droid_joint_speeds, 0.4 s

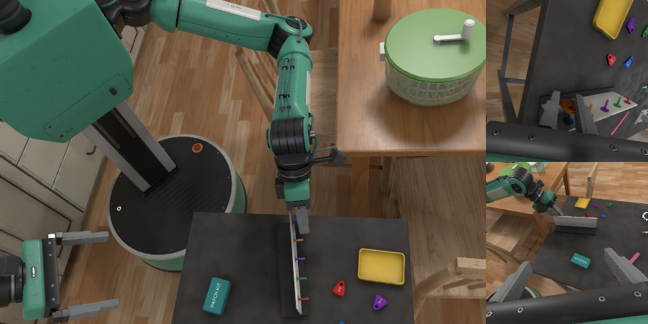R joints 60 32 -27 104 -94 88 -16, 618 -122 285, 24 74 -62, 95 -32 0, 110. L joints 52 42 -48 98 61 -73 -85, 694 214 47, 44 -33 -84, 67 -50 55, 22. Torso joints 549. Camera 994 66 885, -52 15 -84, 59 77 -23

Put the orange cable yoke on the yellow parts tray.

[0.00, 0.00, 0.00, 0.00, 0.00, 0.00, 0.00, 0.00, 0.11, 0.01, -0.08, -0.16, -0.07, 0.04, -0.40, 0.88, 0.000]
